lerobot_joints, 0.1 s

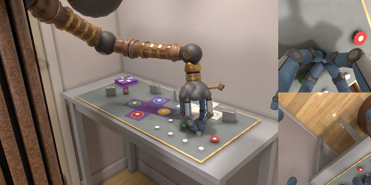R joints 91 106 -110 117 96 -66 -68, 483 -573 241, 0 0 -100, 0 100 0, 195, tips 0 -110 179, 109 0 179, 0 109 179, -109 0 179. L joints 17 54 -91 93 -114 80 -3, 530 -155 35, -15 -23 -96, 22 -96 20, 13, tips 0 15 177, 17 0 178, 0 -17 178, -19 0 178. Torso joints 388. Camera -241 -773 598, 57 72 -39, 76 -64 -7
{"right_j1.pos": 90.8, "right_j2.pos": 105.5, "right_j3.pos": -109.5, "right_j4.pos": 117.1, "right_j5.pos": 95.7, "right_j6.pos": -65.8, "right_j7.pos": -67.6, "right_grip.pos": 100, "right_thumb_x.pos": 0.0, "right_thumb_y.pos": -109.6, "right_thumb_z.pos": 178.9, "right_index_x.pos": 109.4, "right_index_y.pos": 0.0, "right_index_z.pos": 179.0, "right_middle_x.pos": 0.0, "right_middle_y.pos": 109.4, "right_middle_z.pos": 179.0, "right_ring_x.pos": -109.4, "right_ring_y.pos": 0.0, "right_ring_z.pos": 179.0, "left_j1.pos": 17.0, "left_j2.pos": 54.5, "left_j3.pos": -91.1, "left_j4.pos": 93.4, "left_j5.pos": -113.7, "left_j6.pos": 79.9, "left_j7.pos": -2.8, "left_grip.pos": 6, "left_thumb_x.pos": 0.0, "left_thumb_y.pos": 15.3, "left_thumb_z.pos": 177.4, "left_index_x.pos": 16.7, "left_index_y.pos": 0.4, "left_index_z.pos": 178.0, "left_middle_x.pos": 0.1, "left_middle_y.pos": -16.9, "left_middle_z.pos": 177.8, "left_ring_x.pos": -18.5, "left_ring_y.pos": 0.5, "left_ring_z.pos": 178.3, "t1.pos": 388.1}

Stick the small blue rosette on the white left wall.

{"right_j1.pos": 90.8, "right_j2.pos": 105.5, "right_j3.pos": -109.5, "right_j4.pos": 117.1, "right_j5.pos": 95.7, "right_j6.pos": -65.8, "right_j7.pos": -67.6, "right_grip.pos": 100, "right_thumb_x.pos": 0.0, "right_thumb_y.pos": -109.6, "right_thumb_z.pos": 178.9, "right_index_x.pos": 109.4, "right_index_y.pos": 0.0, "right_index_z.pos": 179.0, "right_middle_x.pos": 0.0, "right_middle_y.pos": 109.4, "right_middle_z.pos": 179.0, "right_ring_x.pos": -109.4, "right_ring_y.pos": 0.0, "right_ring_z.pos": 179.0, "left_j1.pos": 16.8, "left_j2.pos": 54.6, "left_j3.pos": -91.0, "left_j4.pos": 93.8, "left_j5.pos": -113.7, "left_j6.pos": 80.2, "left_j7.pos": -2.3, "left_grip.pos": 5, "left_thumb_x.pos": 0.0, "left_thumb_y.pos": 15.2, "left_thumb_z.pos": 177.8, "left_index_x.pos": 14.4, "left_index_y.pos": 0.0, "left_index_z.pos": 176.7, "left_middle_x.pos": -0.3, "left_middle_y.pos": -14.9, "left_middle_z.pos": 176.9, "left_ring_x.pos": -16.6, "left_ring_y.pos": 0.2, "left_ring_z.pos": 177.0, "t1.pos": 388.2}
